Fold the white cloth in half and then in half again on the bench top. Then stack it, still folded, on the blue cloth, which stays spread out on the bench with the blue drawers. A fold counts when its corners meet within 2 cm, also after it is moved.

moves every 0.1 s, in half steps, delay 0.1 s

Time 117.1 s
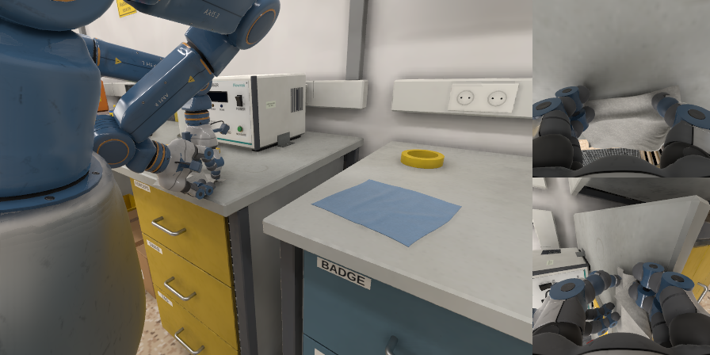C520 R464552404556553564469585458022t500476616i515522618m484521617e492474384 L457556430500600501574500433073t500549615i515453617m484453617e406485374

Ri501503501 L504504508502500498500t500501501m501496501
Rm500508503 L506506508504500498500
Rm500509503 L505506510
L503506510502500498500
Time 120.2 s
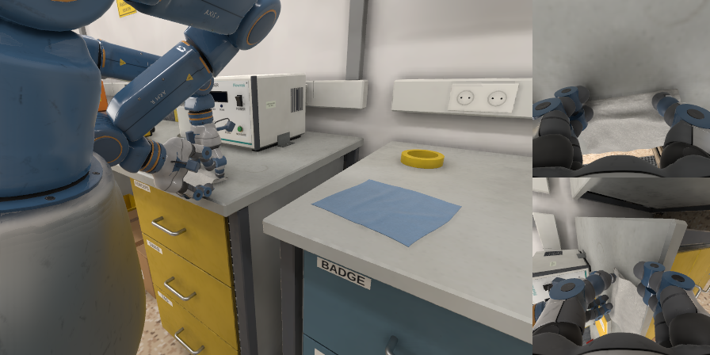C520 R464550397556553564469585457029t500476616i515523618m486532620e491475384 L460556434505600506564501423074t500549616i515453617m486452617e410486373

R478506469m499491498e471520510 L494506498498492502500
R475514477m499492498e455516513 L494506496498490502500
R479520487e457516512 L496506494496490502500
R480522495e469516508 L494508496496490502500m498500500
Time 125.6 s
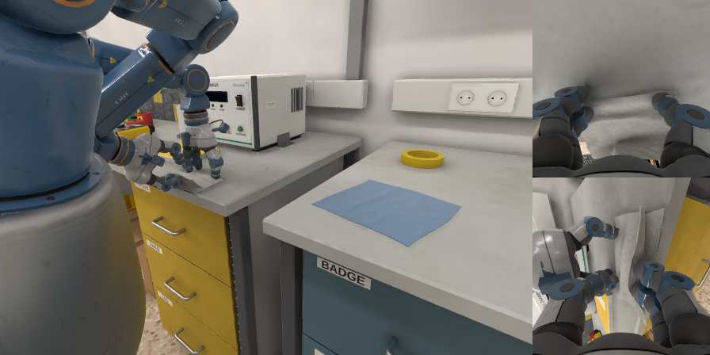C520 R443550413555553565466585459025t500476616i515523618m485523618e474475389 L457556431502600503573501432074t500549616i515453617m485453617e403484376

hold
hold
R504500504
R507500510 Lm499498501
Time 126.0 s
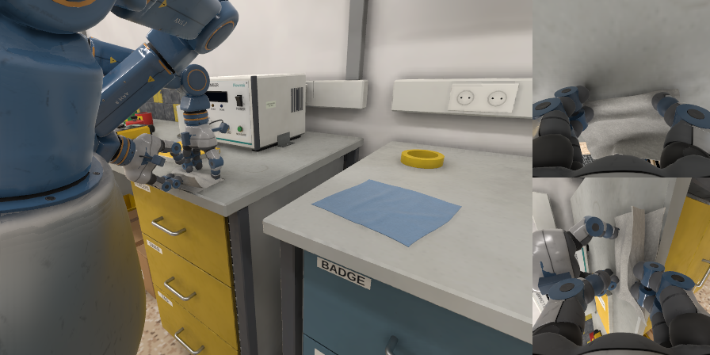C520 R444550414555553565466585459025t500476616i515523618m485523618e475474389 L457556431502600503573501432074t500549616i515453617m485453617e403484376

R509500515
R509500517
R507500514
R507500512
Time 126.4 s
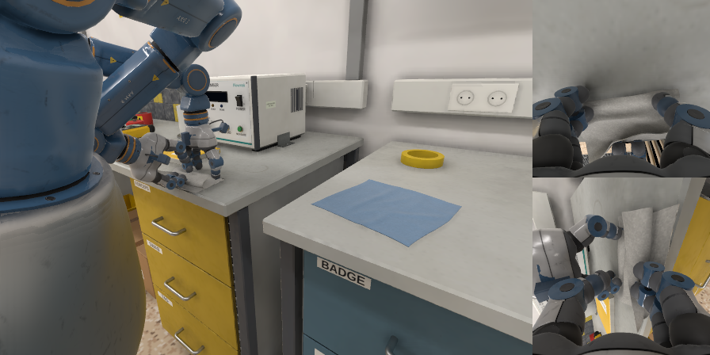C520 R445550417555553565466585459025t500476616i515523618m485523618e476473388 L457556431502600503573501432073t500549616i515453617m485453617e403484376

R504504508
R502508504
R500510502
R500510500
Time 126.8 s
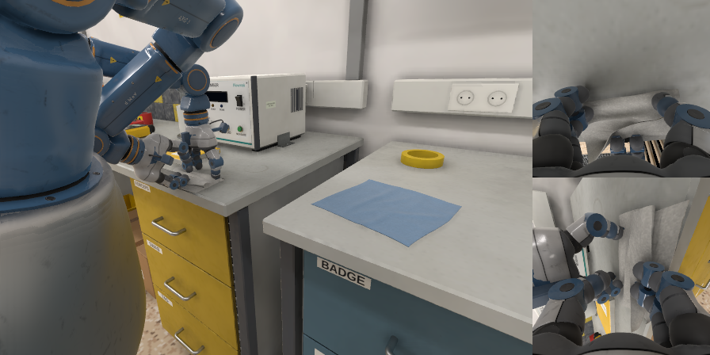C520 R446551418555553565466585459024t500476616i516522617m485522617e476474388 L457556431502600503573501432073t500549616i515453617m485452618e403484376

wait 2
Ri499503501m500503501 Lm499499500
Ri499504501
Rm500504501
R500508500i499505501m500505501
R500510500 L500506500
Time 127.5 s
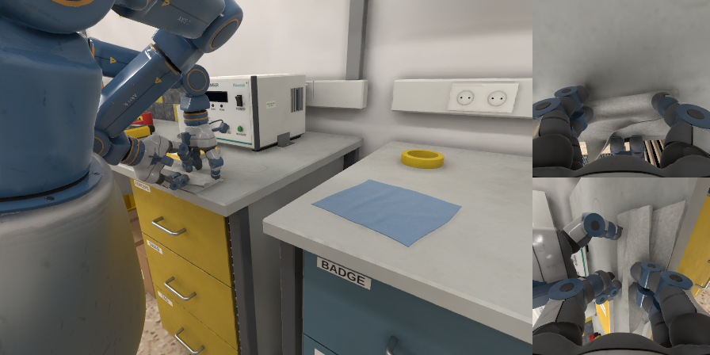C520 R446552418554553565466585459022t500476616i515519616m485520616e476474388 L457556431502600503573501432074t500549616i515453617m485452617e403484376

Ri499507502 Lt500501500
Rm500507502 L502506502500502498500
Ri499508503 L504506504502504498500
Ri499509503m499508502 L504506506502506498500m501500500
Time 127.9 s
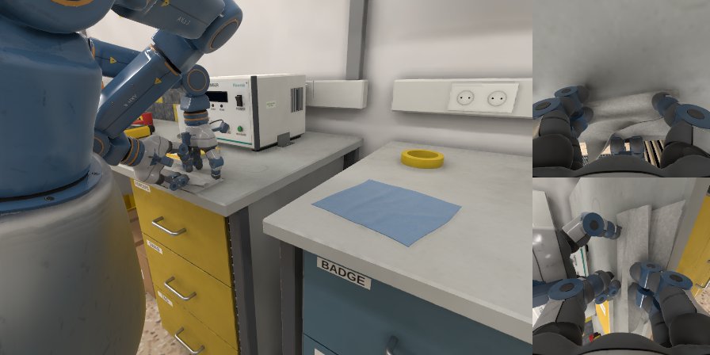C520 R446552418554553565466585459021t500476616i515519616m485519616e476474388 L457556431502600504572501431074t500549616i515453617m483452617e403484376

Ri499510503m499509503 L506506506500506498500
Ri499510503 L506506506500506496500
Ri499510503m499510503 L506506506502506496500
Ri499511503 L506506506502506498500m502500501
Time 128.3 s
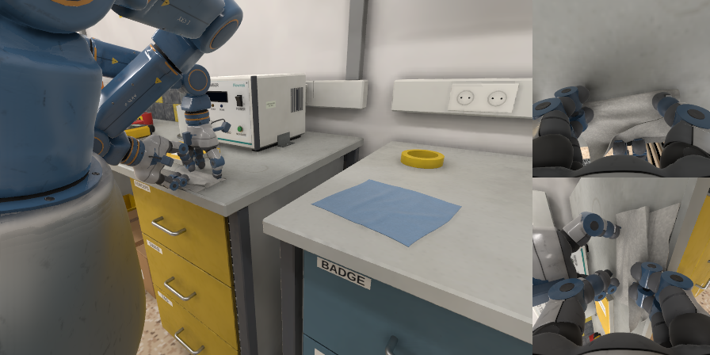C520 R446552418555553565466585459022t500476616i515520616m485520616e476474388 L458556433504600505569501428074t500549616i515453617m483453617e404484375

L506506506502506498500t500499500
Ri499511503m499510503 L506506506502506498500
Lm503499501
Ri499511503m500510503
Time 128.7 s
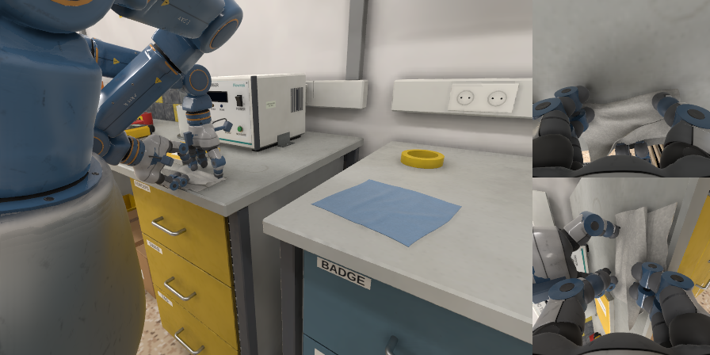C520 R446552418555553565466585459023t500476616i515521617m485521617e476474388 L459556433505600507567502425073t500549616i515453617m483453617e406484375

Ri499512504m500510503 L502506502m504498501
hold
Rm500510503 Lm505498500
R500512500m500510503
Lm505498500
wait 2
L502504504500500498500
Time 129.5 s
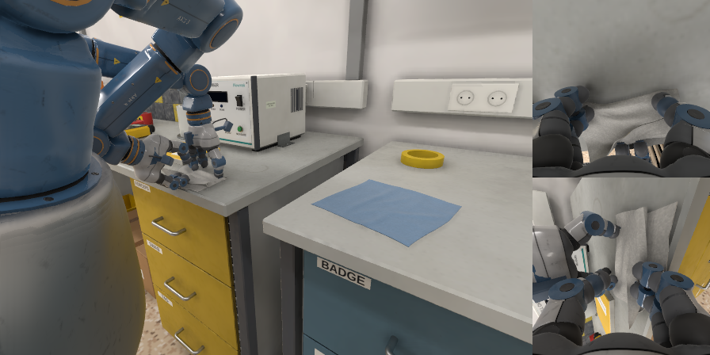C520 R446552418555553565466585459024t500476616i515522618m485522618e476474388 L459556433505600507567502426073t500548616i515453617m485453618e406485374

L504504506502500496500m504497500
Ri499512502m499510502 L504504506
L504504506502502498500t500501500
L506504506
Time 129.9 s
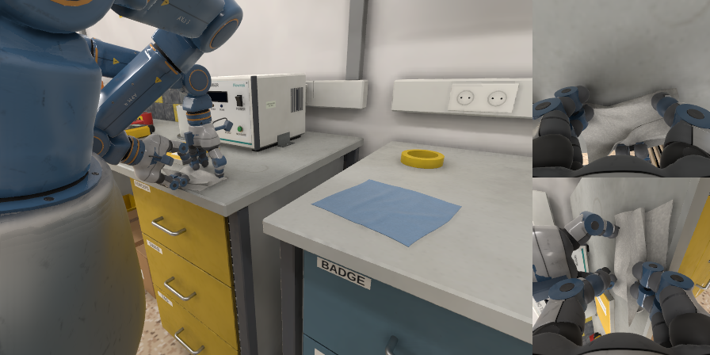C520 R446552418555553565466585459024t500476616i515522617m485522618e476474388 L460556434506599508567502426073t500548616i515453617m487452617e405484375

Rm499510502 L506504506502502498500
L504504506
L502504506502500498500m500499500
Lm497501500
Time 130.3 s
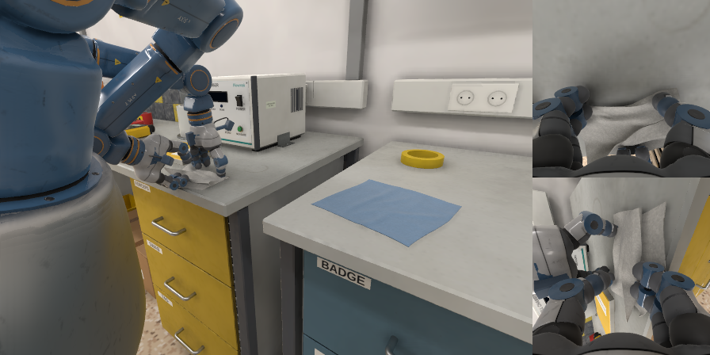C520 R446552418555553565466585459024t500476616i515522617m485522617e476474388 L461556435507599509566502425075t500549616i515453617m488451618e406485374

Lm498501500
Lm497502500
Lm497502500
L500502502
L500494500
Ri499512503 L498486498m498501500
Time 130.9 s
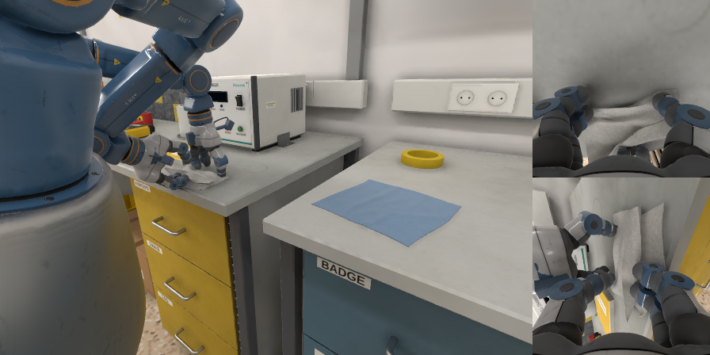C520 R446552418554553565466585459024t500476616i515522617m485522617e476474388 L461555435507599510566502425074t500549616i515453617m484453617e405484375

L492482494m500501500
L487482487m501500500
L481488481
L481496481
